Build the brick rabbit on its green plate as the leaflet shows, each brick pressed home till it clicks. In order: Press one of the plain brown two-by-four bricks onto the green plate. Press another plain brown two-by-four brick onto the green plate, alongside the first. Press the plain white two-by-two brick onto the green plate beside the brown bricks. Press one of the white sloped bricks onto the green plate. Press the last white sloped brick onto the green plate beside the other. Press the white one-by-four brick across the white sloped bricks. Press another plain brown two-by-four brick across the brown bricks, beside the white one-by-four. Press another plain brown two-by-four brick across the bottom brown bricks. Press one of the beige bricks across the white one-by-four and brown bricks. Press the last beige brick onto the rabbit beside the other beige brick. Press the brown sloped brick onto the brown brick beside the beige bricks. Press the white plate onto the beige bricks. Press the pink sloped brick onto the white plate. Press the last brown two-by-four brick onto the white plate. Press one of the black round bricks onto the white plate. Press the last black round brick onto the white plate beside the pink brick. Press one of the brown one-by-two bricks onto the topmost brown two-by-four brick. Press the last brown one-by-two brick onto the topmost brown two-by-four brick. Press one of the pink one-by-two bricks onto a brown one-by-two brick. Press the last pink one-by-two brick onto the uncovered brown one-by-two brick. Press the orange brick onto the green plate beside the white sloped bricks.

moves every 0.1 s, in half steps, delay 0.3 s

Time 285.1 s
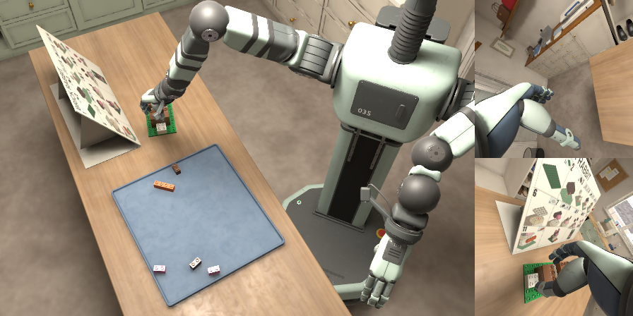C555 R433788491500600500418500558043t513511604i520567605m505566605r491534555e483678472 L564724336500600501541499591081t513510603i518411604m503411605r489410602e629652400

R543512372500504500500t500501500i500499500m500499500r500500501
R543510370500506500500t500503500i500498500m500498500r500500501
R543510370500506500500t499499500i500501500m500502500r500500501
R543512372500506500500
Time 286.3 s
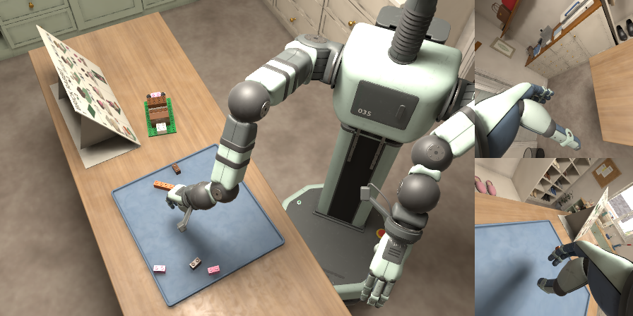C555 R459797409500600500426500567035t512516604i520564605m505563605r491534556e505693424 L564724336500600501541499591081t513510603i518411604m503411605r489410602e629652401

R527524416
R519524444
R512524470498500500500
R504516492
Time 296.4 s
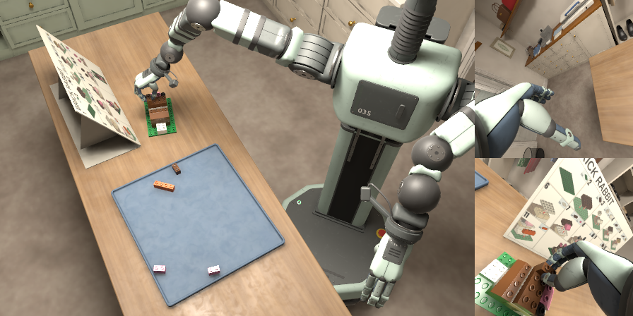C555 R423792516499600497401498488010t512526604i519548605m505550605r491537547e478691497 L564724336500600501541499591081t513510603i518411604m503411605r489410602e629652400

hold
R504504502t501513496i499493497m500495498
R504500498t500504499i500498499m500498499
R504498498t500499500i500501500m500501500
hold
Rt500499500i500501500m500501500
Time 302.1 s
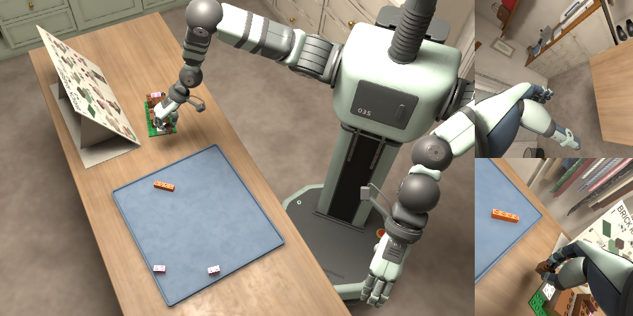C555 R442793490500600500407500463010t512527604i520550605m506551605r492534550e479684483 L564724337500600501541499591081t513510603i518411604m503411605r489410602e629652401

R485482586500512500500
R489494568500510500500
R494506540
R500514518
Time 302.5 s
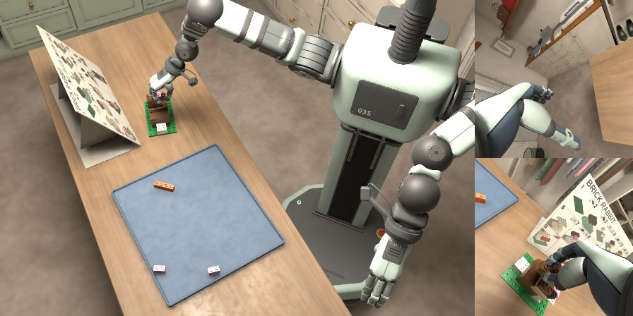C555 R437786511500600500403500475010t512527604i520550605m506551605r491535548e480684489 L564724336500600501541499591081t513510603i518411604m503411605r489410602e629652400

R502510504
R502504502
hold
hold
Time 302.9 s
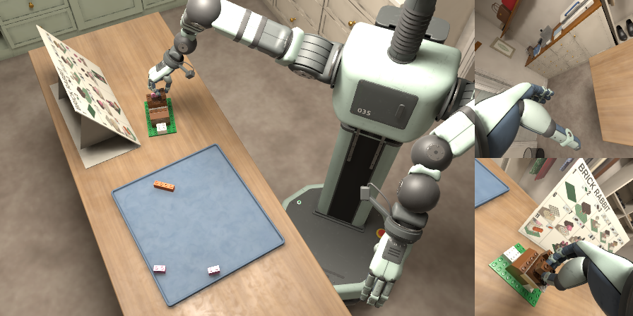C555 R435787519501600499402500479010t512527604i520550605m506551605r491535547e479687494 L564724337500600501541499591081t513510603i518411604m503411605r489410602e629652400

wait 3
R504500500500502502500
R504504502498506502500
R502508502496510502500
R502510504496510504500
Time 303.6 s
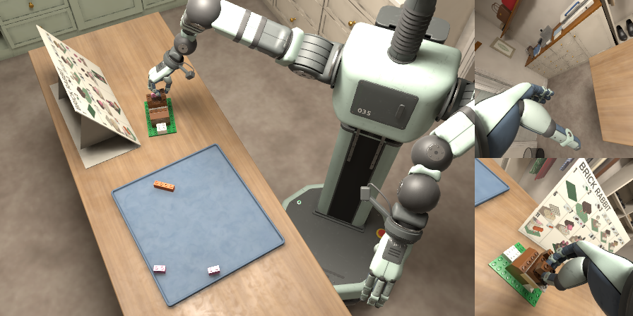C555 R435788519500600500402500479010t512527604i520550605m506551605r491535547e479688494 L564724336500600501541499591081t513510603i518411604m503411605r489410602e629652400

R504510504496510504500
R504508504
R502506502498502500500
R502506502
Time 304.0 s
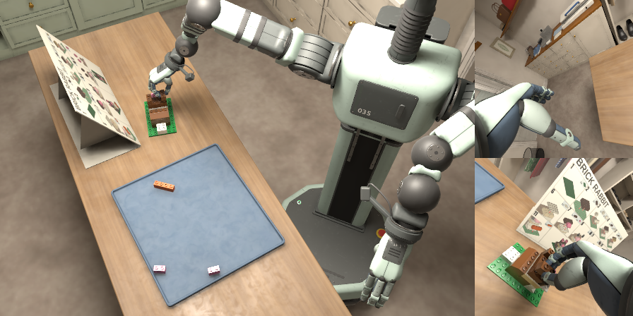C555 R435789519499600498401498484010t512527604i520550605m506551605r491535547e478689495 L564724336500600501541499591081t513510603i518411604m503411605r489410602e629652400

R504508502
R504510502
R504512502
R504512502
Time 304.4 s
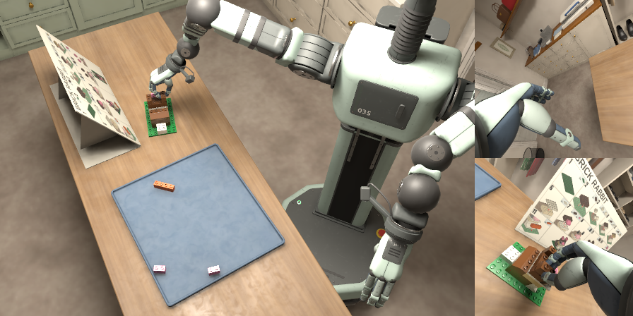C555 R435791519498600496401497487010t512527604i520550605m506551605r491535547e478690496 L564724336500600501541499591081t513510603i518411604m503411605r489410602e629652400

Rt503519493r500501499
hold
hold
R504504500t502514496i498492498m499494498
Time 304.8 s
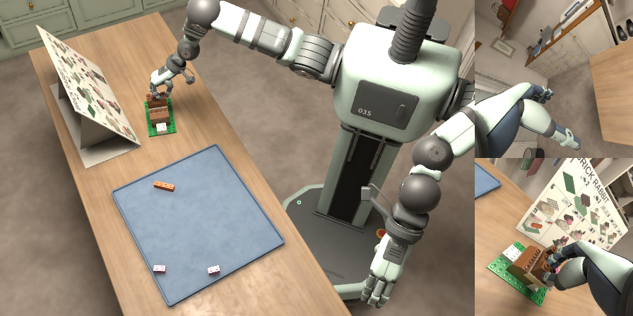C555 R435792519497600496401497487010t512527604i520550605m506551604r491535547e478691497 L565724336500600501541499591081t513510603i518411604m503411605r489410602e629652400

R504500498t501504499i500498499m500498499
R504500498t500499500i500501500m500501500
hold
Ri500501500m500501500
R504496498t500499500i500501500m500501500
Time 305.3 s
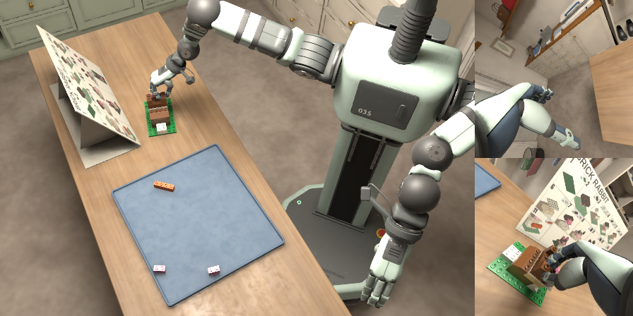C555 R435792519498600496401497487011t512527604i520550606m506551605r491536546e478691497 L564724336500600501541499591081t513510603i518411604m503411605r489410602e628652400

R504482500t500497500i500503500m500503500
R504466496500498500500t500492500i500509500m500507500r500499503
R508454468500488500500t500490500i500511500m500510500r500498505
R515454434500478500500r500498506e514452466
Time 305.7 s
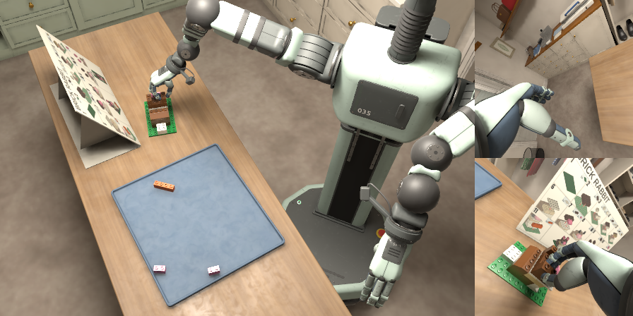C555 R435792519498600496401498487014t512525604i520552606m506553605r491536546e478691497 L564724336501600501541499591081t513510603i518411604m503411605r489410602e629652400

R521470400500470502500t501496500r500499505e514456458
R527490378500466502500r500500504
R529504368500462500500r500500503
R529510368500462500500m499500501
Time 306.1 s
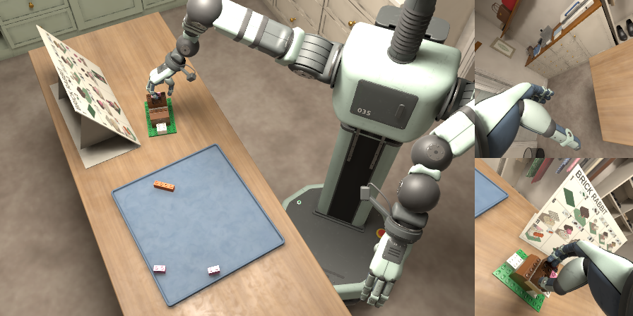C555 R437785512498600496402498479032t512517604i520562606m506562605r492534551e480684491 L564724337500600501541499591081t513510603i518411604m503411605r489410602e629652400

R527514368500462500500
R525516370500462500500
R521516368500462500500
R519516366500462500500
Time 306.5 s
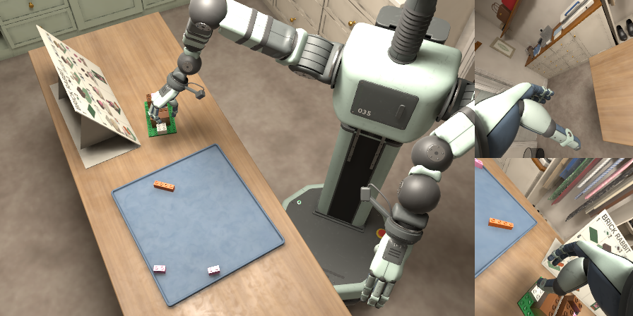C555 R442785485498600496411497454035t513515604i520563606m506564605r492534555e482679482 L564724336500600501541499591081t513510603i518411604m503411605r489410602e629652400

R515516366502462502500
R511516366502464502500
R507516366500464500500
R503514366500462500500
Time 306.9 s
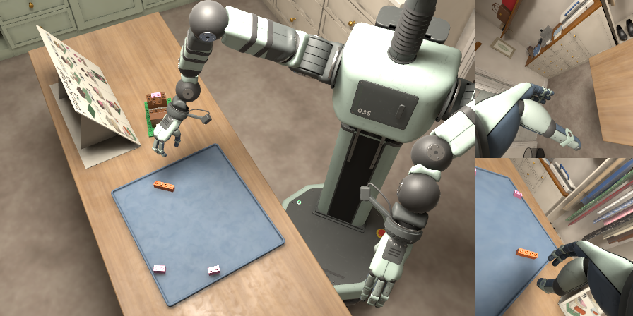C555 R447789457499600497427497432035t513515604i520563606m505563606r492534555e483679471 L564724336500600501541499591081t513510603i518411604m503411605r489410602e629652401

R497514366500462500500
R495516366500462500500
R493518366500462500500
R491518368502464502500
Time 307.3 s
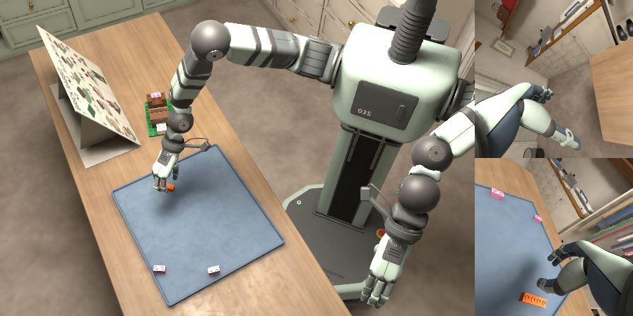C555 R449792429499600498448498415035t513515604i520563606m505563606r492534555e484683458 L564724336500600501541499591081t513510603i518411604m503411605r489410602e629652401

R489520372502464502500
R491522378500466500500
R491524398500472500500
R493524422500478502500
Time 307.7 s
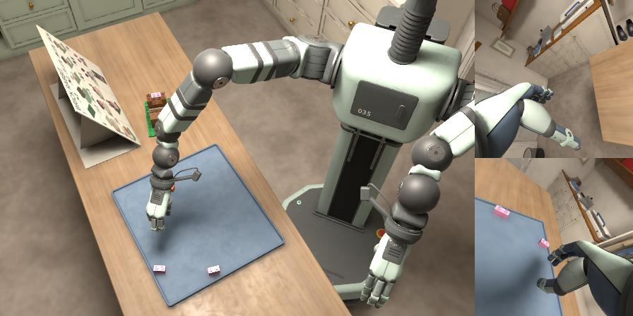C555 R447797400500600499473500404035t513515604i520563606m505563606r492534555e485693446 L564724336500600501541499591081t513510603i518411604m503411605r489410602e629652401

R496524454498488502500
R500522480498494502500
R500512494
hold
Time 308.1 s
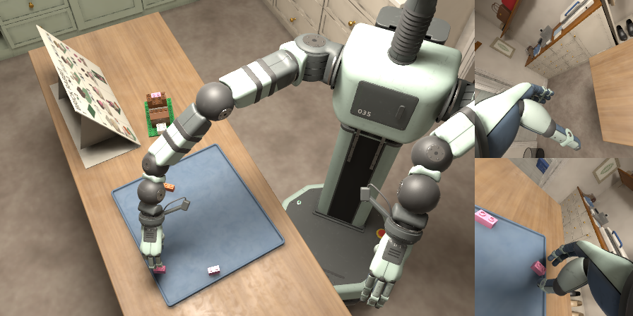C555 R446802378501600501494501400035t513515604i520563606m505563606r492534555e486712439 L564724336500600501541499591081t513510603i518411604m503411605r489410602e629652401

hold
hold
hold
hold
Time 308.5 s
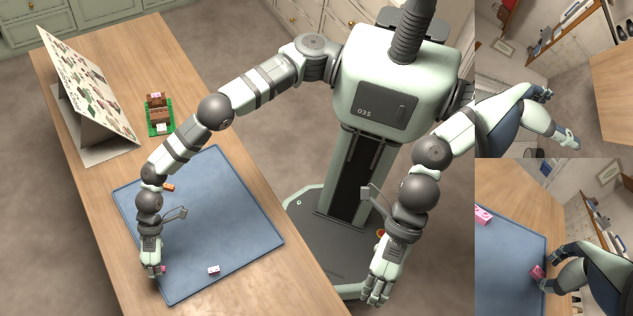C555 R445806375500600500497500400035t513515604i520563606m505563606r492534555e486720439 L564724337500600501541499591081t513510603i518411604m503411605r489410602e629652401

hold
hold
hold
R506496502
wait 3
R504504504t500503500i500496500m500496500
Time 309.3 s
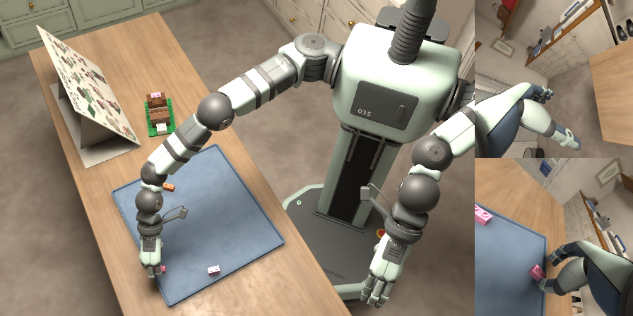C555 R445806375500600500496500400035t513515604i520563606m505563606r492534555e486719439 L564724336500600501541499591081t513510603i518411604m503411605r489410602e629652401

R504512504t500505500i500494500m500494500
R504522504i500494500
R502526504t500504500i500494500m500494500
R502522504t500504500i500494500m500494500
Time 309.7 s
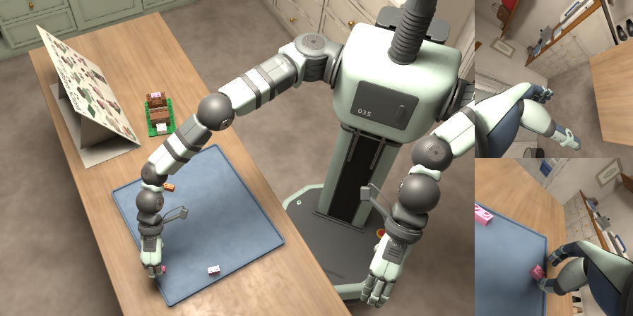C555 R446807376500600500496500400033t513516604i520561606m505562606r492534555e486719439 L564724336500600501541499591081t513510603i518411604m503411605r489410602e629652401

R504514502t500504500i500494500m500494500
Rt500504500i500494500m500494500
Rt500504500i500493499m500494499
Rt499504500i500493499m500494499
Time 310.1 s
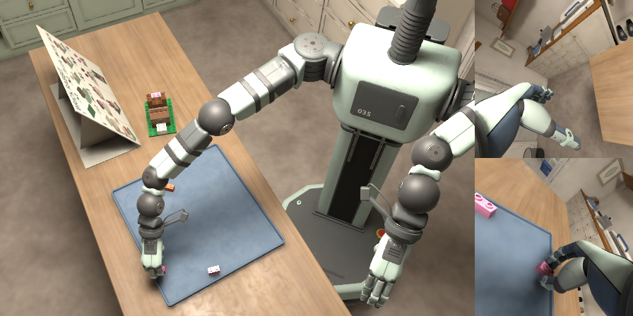C555 R445812376500600500496500400020t513521604i520554606m505554606r492534555e486726440 L564724336501600501541499591081t513510603i518411604m503411605r489410602e629652401

Rt500501499i499498499m500498499
Rt501509497i499497498m500497498r500500499
Rt502517495i498494498m500494497r500500497
R504494502t502522493i498491497m500491496
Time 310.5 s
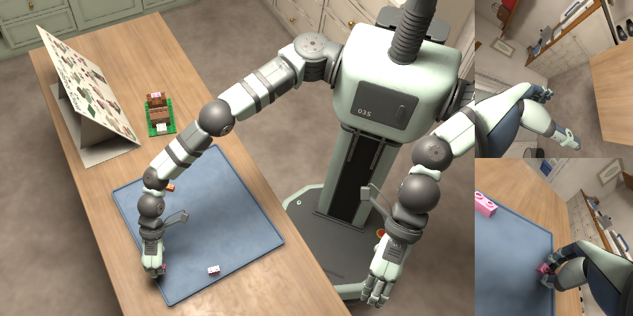C555 R446812376500600500496500400013t513523605i521548606m505549606r492534555e486727440 L564724336500600501541499591081t513510603i518411604m503411605r489410602e629652401

R504482504t502520494
R504466508500504500500i498489496m499489495r500500498
R500454536500510500500r500500498
R495450572500518500500r500500498
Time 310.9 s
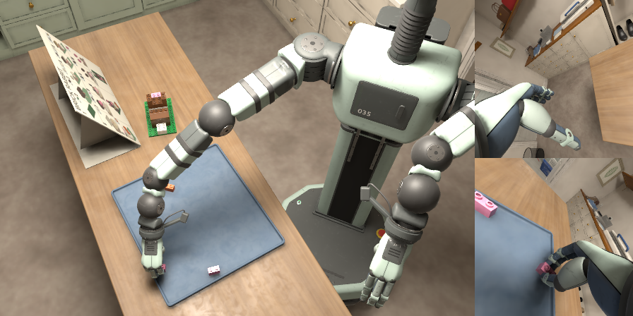C555 R446812376500600500496500400011t513526604i520549606m506549606r492534553e486727440 L564724336500600501541499591081t513510603i518411604m503411605r489410602e629652401

R489454606500528500500
R489460622500534500500t502519493m499490495r500500498
R487466632500536498500
R487470632500536498500
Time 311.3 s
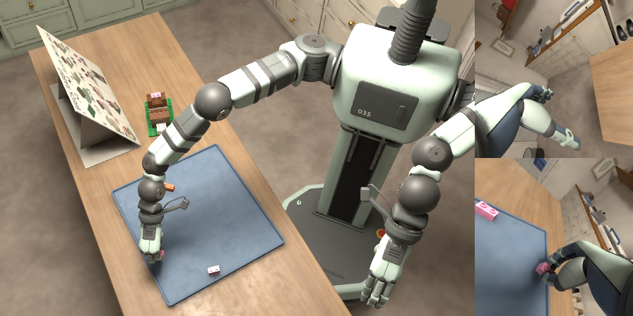C555 R444803385500600500487500401010t513526604i521549606m506549605r492534551e485711441 L564724336500600501541499591081t513510603i518411604m503411605r489410602e629652401

R485474630502536500500r500501498
R485474630502536500500
R485472630502536500500
R487472630500534500500
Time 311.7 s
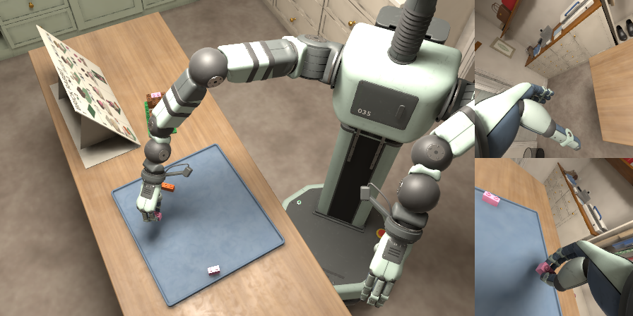C555 R440796412500600499462499408010t513526604i521549606m506549605r492534549e482694451 L564724337500600501541499591081t513510603i518411604m503411605r489410602e629652401

R485472630500534500500r500501499
R485474632500536500500
R483474630500536500500
R485474630502536500500
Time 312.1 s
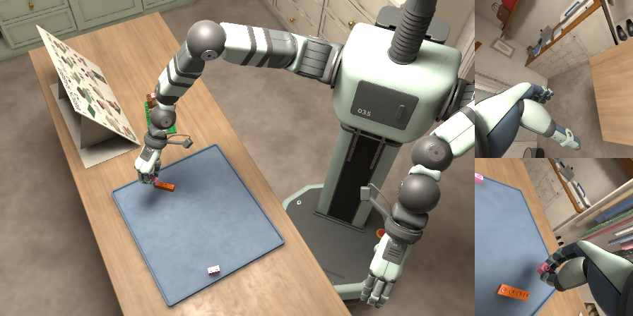C555 R436791440500600500439500420010t513526604i521549606m506549605r492535547e481685464 L564724336500600501541499591081t513510603i518411604m503411605r489410602e629652401

R483474628502536500500
R483474628500536500500
R483474630500536500500
R483476630500534500500
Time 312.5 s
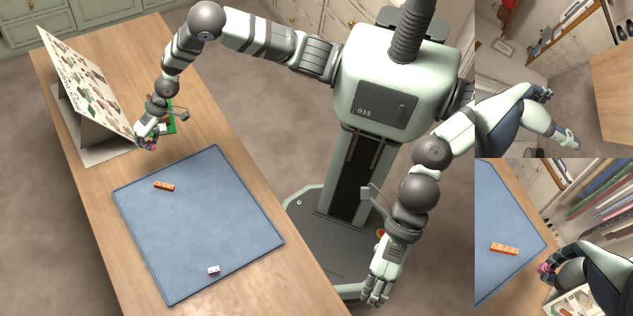C555 R431786467500600500421500439010t513526604i521549606m506549605r492536546e481680475 L564724337500600501541499591081t513510603i518411604m503411605r489410602e629652401

R483480628502534500500
R485484620502532500500
R489492602500526500500
R493500580500520500500
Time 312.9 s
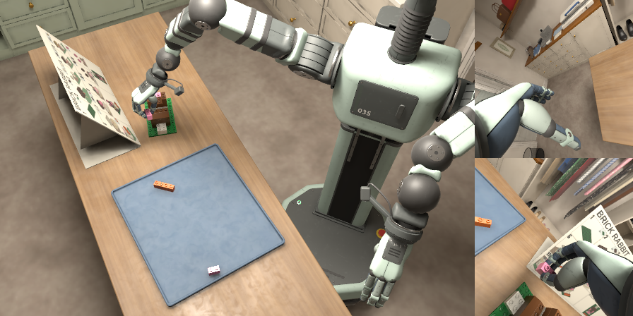C555 R427781494500600500408500461010t513526604i521549606m506549605r492536546e481680484 L564724336500600501541499591081t513510603i518411604m503411605r489410602e629652400

R495510552
R498516526502506502500
R502512508
hold
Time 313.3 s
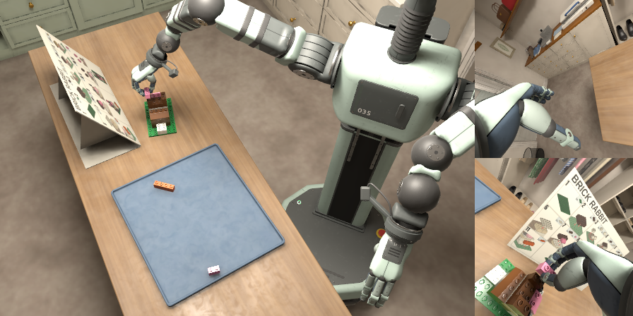C555 R424780514501600500402501478010t513526604i521549606m506549605r492536546e480683492 L564724337500600501541499591081t513510603i518411604m503411605r489410602e629652400

hold
R502498500
hold
hold
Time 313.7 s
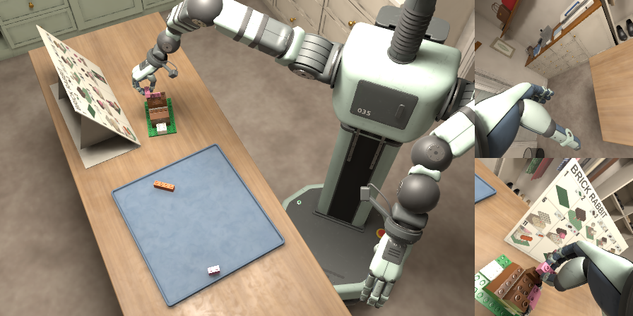C555 R423783516500600500402500479010t513526604i521549606m506549605r492536546e480685494 L564724336500600501541499591081t513510603i518411604m503411605r489410602e629652400

hold
hold
hold
hold
R502498500
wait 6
R502500502498500498500
R502504502498500494500t503519493
R504508504500502492500
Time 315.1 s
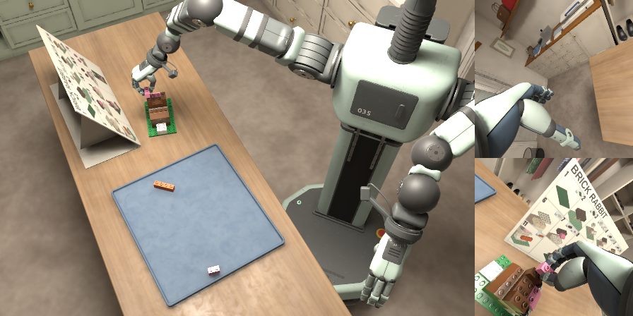C555 R423783516500600500402500479010t513526604i521549606m506549605r492536546e480685494 L564724336500600501541499591081t513510603i518411604m503411605r489410602e629652400

R504510504500502490500
R502510502500502490500
R502508502
R504506502500500498500
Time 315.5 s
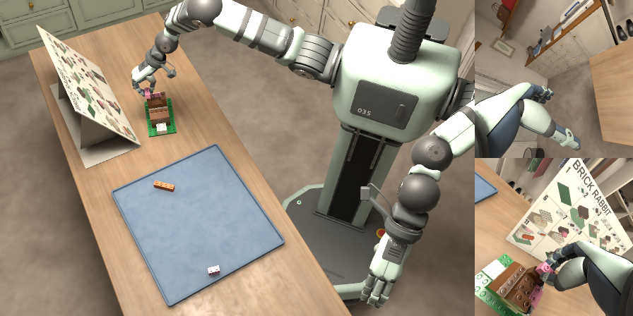C555 R423784516504600500402504480010t514526604i521549606m506549605r492536546e479686494 L564724336500600501541499591081t513510603i518411604m503411605r489410602e629652400

R504506502
R504506502
R504508502
R504510502
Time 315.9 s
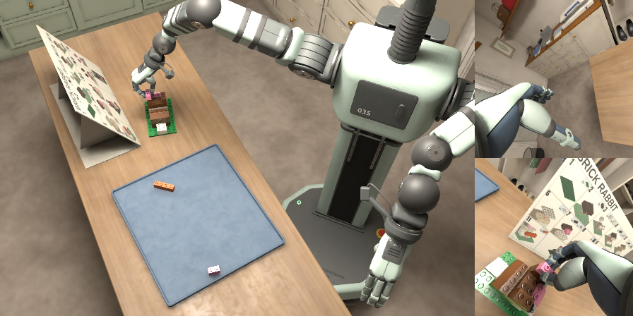C555 R423786516508600500402508480010t514526604i521549606m506549605r492536546e479688495 L564724336500600501541499591081t513510603i518411604m503411605r489410602e629652400

R504512504
R504512504
hold
hold
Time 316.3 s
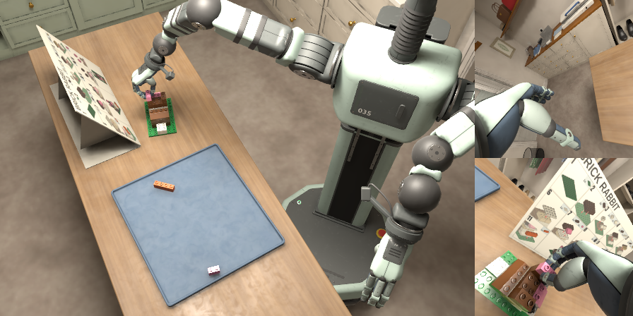C555 R423787516508600500402508480010t514526604i521549606m506549605r492536546e478689495 L565724336500600501541499591081t513510603i518411604m503411605r489410602e629652400

hold
R504504500t501510497i499495498m499495498
R504500498t500501500i500501500m500500501
R504500498t500499500m500501500
Ri500501500
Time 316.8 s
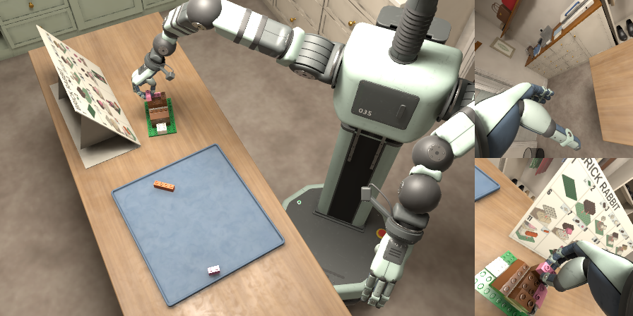C555 R423787516508600500402508480010t514526604i521548605m506549605r492536546e478689496 L565724336500600501541499591081t513510603i518411604m503411605r489410602e628652400

Rt501500500i500501500m500501499
R504494500t501500500i500501500m500501500
R504480500t501496500i500506500m500506500
R504466496500496500500t500492500i500511500m500511500r500499504
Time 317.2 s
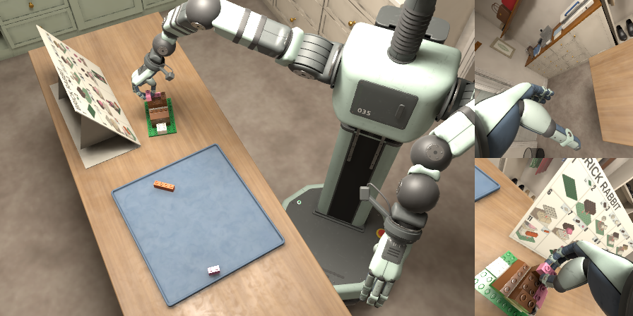C555 R423788516508600500402508480014t513523604i521550606m506550605r492536546e478689495 L564724337501600501541499591081t513510603i518411604m503411605r489410602e628652400

R514456472498488500500t499490500i499512500m500512500r500498506
R525456444498478502500t499494500r500498507
R539472412498470502500t499498500e514458460
R549490387498464500500r500500503
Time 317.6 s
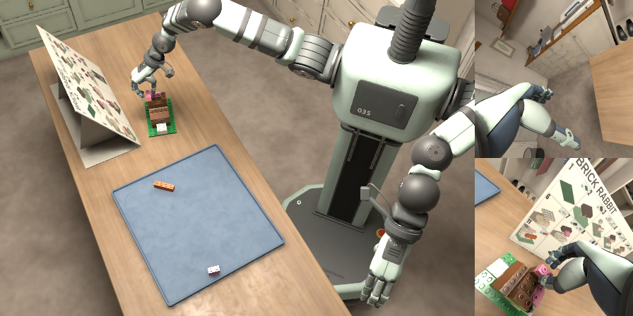C555 R424783515509600500403508478026t514519604i521557606m506558605r492535548e479687494 L564724336500600501541499591081t513510603i518411604m503411605r489410602e629652400

R553506377498460500500r500500502
R553512379498458500500
R553516379496460500500
R551518379496460500500
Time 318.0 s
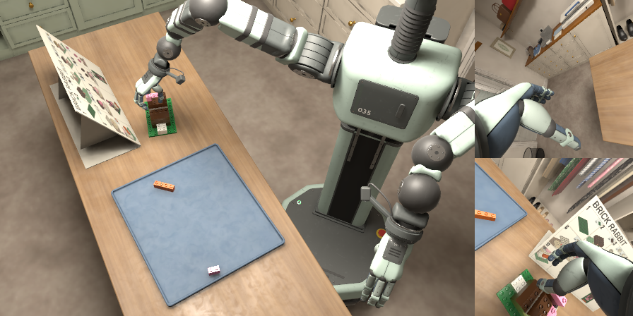C555 R432779495508600501410507457036t513515604i520563606m506564605r492534554e482678486 L565724336500600501541499591081t513510603i518411604m503411605r489410602e629652400

R553518379498460500500
R553518381498460502500
R553518381496460502500
R551518379496460502500
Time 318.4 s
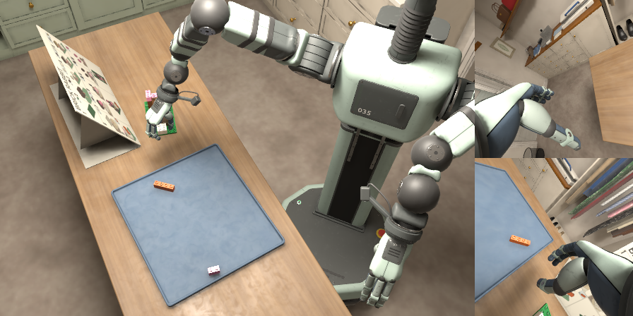C555 R443783470507600501427506432036t513515604i520563606m506564605r492534555e483676475 L564724336501600501541499591081t513510603i518411604m503411605r489410602e629652400

R551518379498460502500
R551518379498458502500
R553518379498458500500
R553518381496460502500
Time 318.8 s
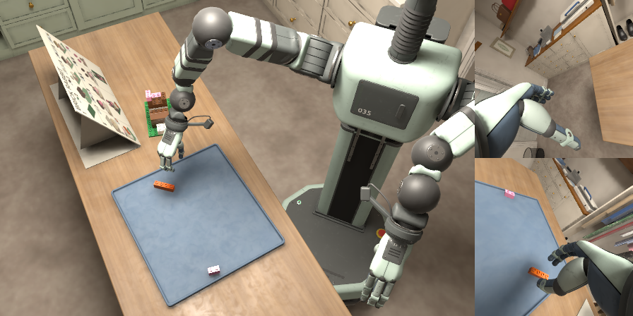C555 R454787444505600502449504414036t513515604i520563606m506564605r492534555e485677465 L564724336500600501541499591081t513510603i518411604m503411605r489410602e629652400

R551518381496460502500
R549520381498460502500
R551520379498460502500
R551522381496460502500
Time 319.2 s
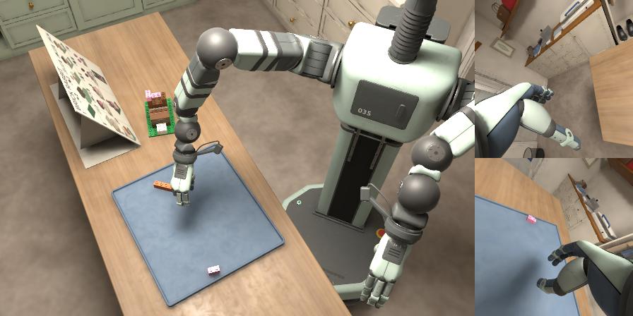C555 R465792419504600502477502403036t513515604i520563606m506564605r492534555e488680452 L564724336500600501541499591081t513510603i518411604m503411605r489410602e629652400

R549524385496462504500
R545526394498464504500
R539526412498472502500
R531528432498478502500
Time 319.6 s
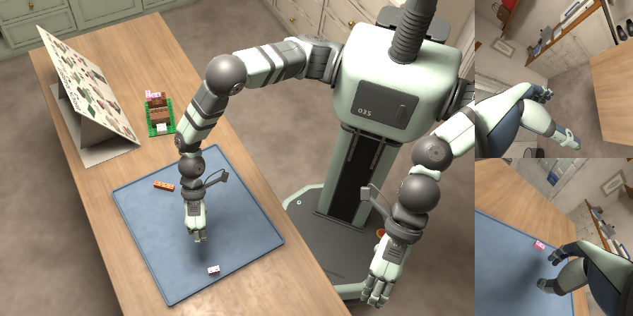C555 R475797394502600501506501400036t513515604i520563606m506564605r492534555e493687438 L564724336500600501541499591081t513510603i518411604m503411605r489410602e629652401

R520526460498488502500
R510524484498494500500
R504514496
hold
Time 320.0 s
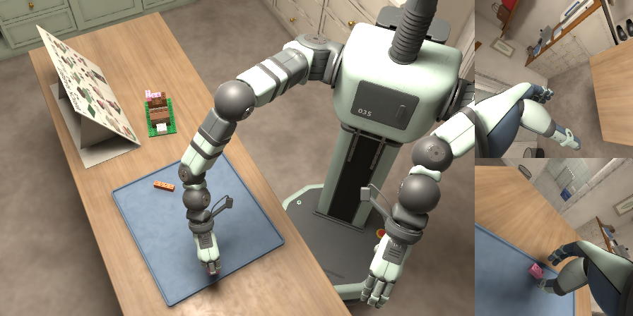C555 R483803376500600501525500403036t513515604i520563606m506564605r492534555e497698429 L564724336500600501541499591081t513510603i518411604m503411605r489410602e629652401

hold
hold
hold
hold
hold
